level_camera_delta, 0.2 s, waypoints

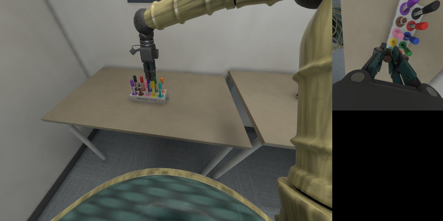R -86 309 571, 0 100 -1, 15 1 99, 17. Base. Camera 518, 0 72 69, 100 0 0

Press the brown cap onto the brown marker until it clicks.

R447505526501500500483 B500500500
